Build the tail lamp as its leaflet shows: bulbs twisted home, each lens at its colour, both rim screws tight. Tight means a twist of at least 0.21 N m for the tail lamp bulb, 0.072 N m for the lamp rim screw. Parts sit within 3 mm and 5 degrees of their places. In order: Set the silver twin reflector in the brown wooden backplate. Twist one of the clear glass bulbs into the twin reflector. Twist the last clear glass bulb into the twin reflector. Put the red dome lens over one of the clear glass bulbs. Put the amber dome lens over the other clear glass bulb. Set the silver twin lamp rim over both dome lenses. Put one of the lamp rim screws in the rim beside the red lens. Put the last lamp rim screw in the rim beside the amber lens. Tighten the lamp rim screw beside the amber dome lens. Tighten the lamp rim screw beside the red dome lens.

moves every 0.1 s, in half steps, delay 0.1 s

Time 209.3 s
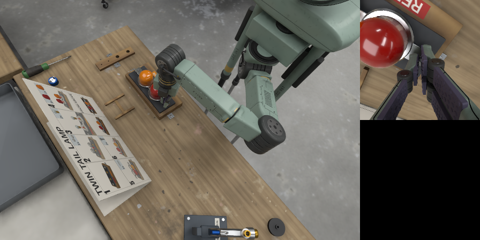C564 R505695363499600500590501456003e580653315

R508500499500620498500e504498499
R508500497500586498500e498504500
R508500497500550498500e498508498
hold
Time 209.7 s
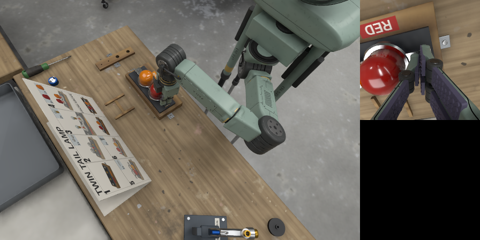C564 R506695364499600501538501408000e580654315

R505502493497508496500
hold
hold
R500504498500512500510e507488503
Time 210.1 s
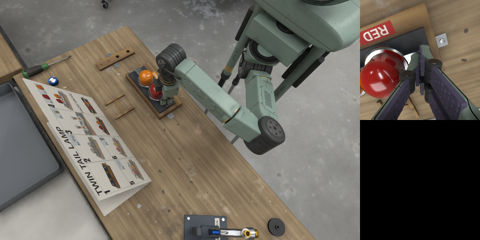C564 R506694363500600500532500405000e580654315

R500504498500526500507e509480505
R500500498500532500500
R500500500500534500500
R500498500500534500500
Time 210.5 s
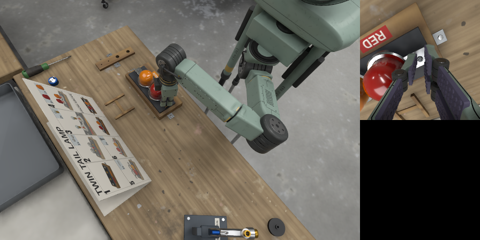C564 R506694363500600500515500401013e581652315

R500492500500532500500
R500490500500530500500
R498492500500524500500
R500496500498514500500
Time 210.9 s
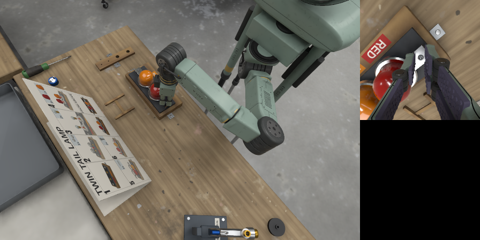C564 R506693363500600501490501400013e579655314

R500498500
R500500500500500500500
hold
R500502500500492500500
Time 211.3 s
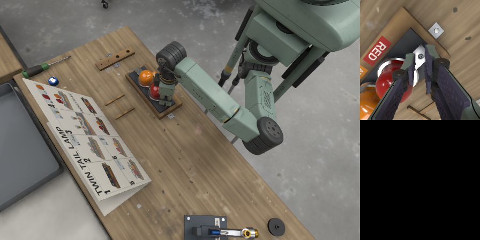C564 R506693363500600500488500401013e579655315

R500506500500450500500e513476506
R502512498500404498500
R502508498502384500500
R500504500502376500500
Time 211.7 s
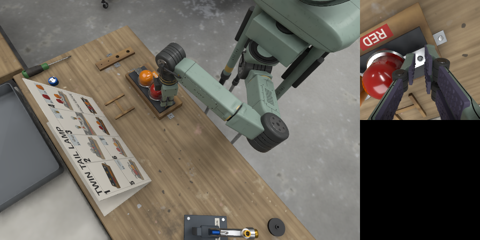C564 R506694363500600500533500405013e581650316

R498500502500376500500e510468511
R498500500500378500500e500494502
R498500500500378500500e502498500
R500500498500386500500e500504498
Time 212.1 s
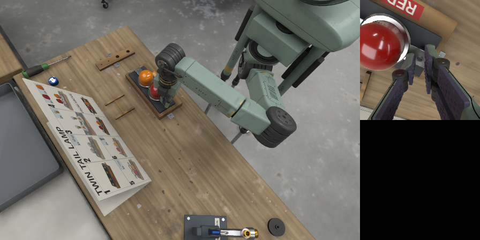C564 R506694363500600500594500467013e583644318

R500502500500416500500e497508496
R498506500500454500500
R500504500500480500500
R500502500500492500487
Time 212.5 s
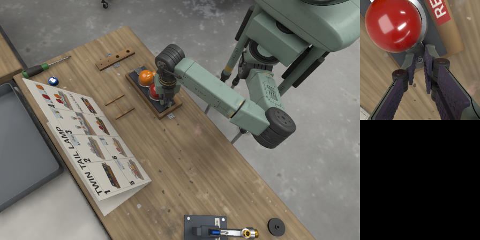C564 R506695363500600500598500518013e583645317

R500502500500496500500
hold
hold
hold
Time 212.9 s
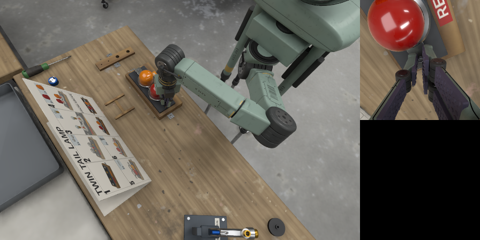C564 R506695363500600500598500521005e583644318

hold
hold
hold
R504500501500550500500
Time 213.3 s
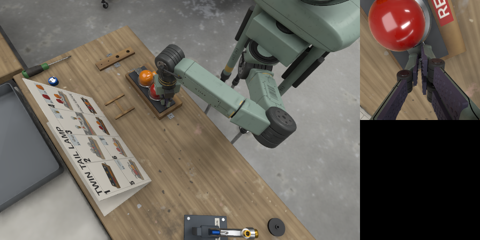C564 R506695363500600500598500521003e583644318

R505500503500600500500
R507500503500622498500
R508500501500626498500e487534492
R508500499500626498500e497520494
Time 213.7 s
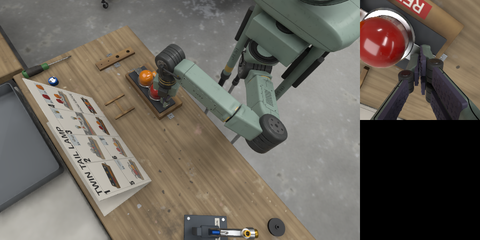C564 R505695364499600500584501446000e580653315

R510500496499618496500e504494501
R509500494497586496500e505488503
R507500493497550496500
R507500493498522498500
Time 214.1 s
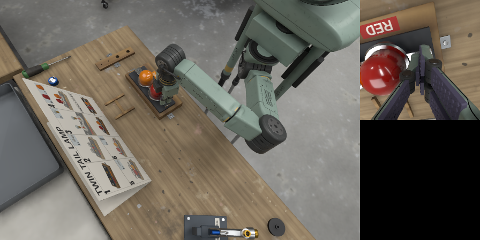C564 R506695364499600501535501407000e580653315

hold
R505502493498502498500
hold
R505502491497502496510
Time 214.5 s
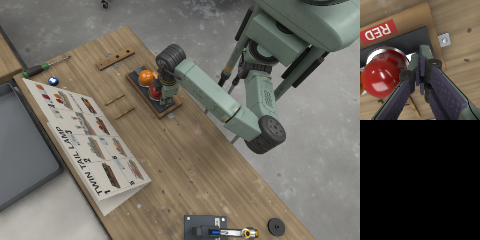C564 R506695364499600501532501405000e580653315

R505500491498514498507
R501502496498526498500
R500502500500532498500e500492502
R500500500500534498500e507478505
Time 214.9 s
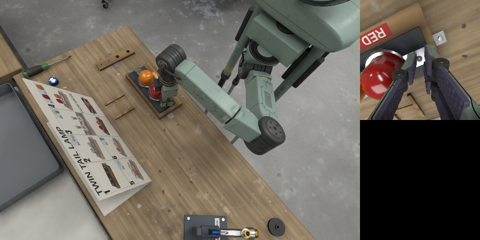C564 R506694363500600500521500402012e580654315

R500496500500534500500
R500494500500534500500
R500492500500530500500
R500492500500524500500
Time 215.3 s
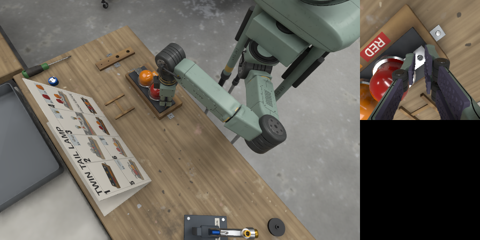C564 R506694363500600500496500400013e580652315

R500494500500514500500
hold
hold
R500474502
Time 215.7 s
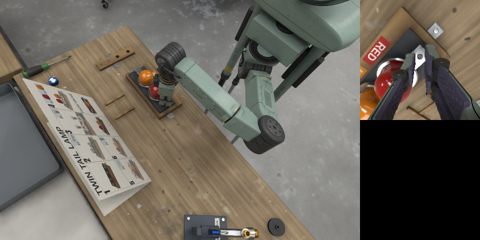C564 R506693363500600500488500401013e579653315

R500444500500496502500e502466512
R502418502499482506500e515448516
R504406501498462514540
R506418501502438522540
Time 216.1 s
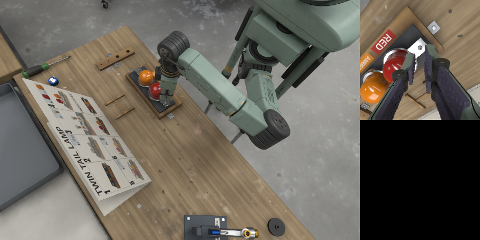C564 R507677363495600499501499400013e582644318

R508438501505420530540
R510452500509412533540e571470511
R511454502513414532536e557490503
R511454502517420532500e551496502
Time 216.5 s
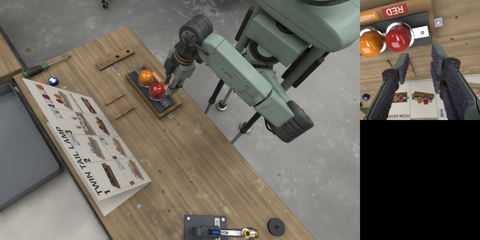C564 R508667363477597496550509414037e593638320

R508458501519426531500e536510496
R506468499516444526500e525514494
R504478499513462518500
R502490500508480509500
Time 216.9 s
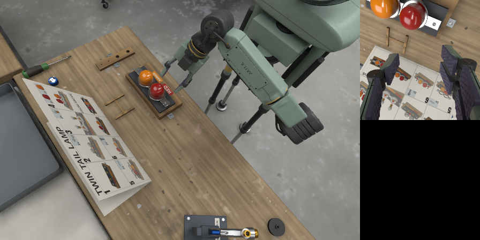C564 R510659364460591493580531448060e601639319

hold
hold
hold
hold
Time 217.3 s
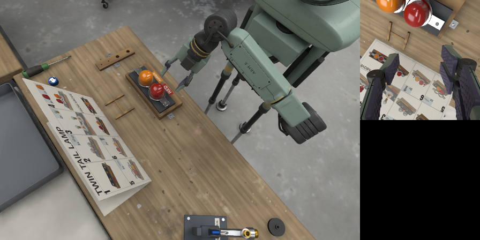C564 R510658364458590492582534453060e603639320

hold
hold
hold
hold
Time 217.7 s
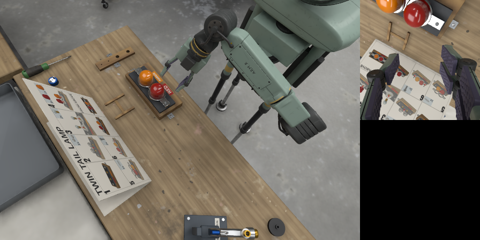C564 R510658364458591492582534453060e603639320

hold
hold
hold
hold
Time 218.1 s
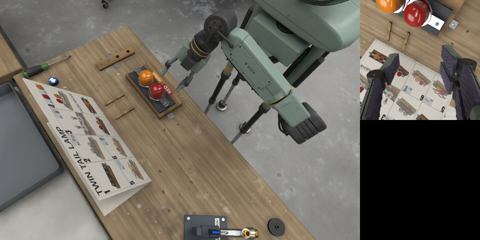C564 R510658364458591493582534453060e603639319

done
